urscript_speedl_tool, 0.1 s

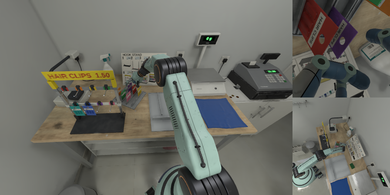R -123 562 729, -54 80 27, -72 -60 35, 66, tips 0 28 103, 40 23 147, -42 24 147. Base. Camera 678, 0 71 71, 100 0 0

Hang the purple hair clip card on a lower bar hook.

speedl(in_tool([-0.002, -0.050, 0.060, 0.00, 0.00, 0.00]), a=5)
rq_move(135)
set_thumb([0.000, 0.000, -0.010])
set_index([0.000, 0.000, 0.000])
set_middle([0.000, 0.000, 0.000])
set_base([0.000, 0.000, 0.00])
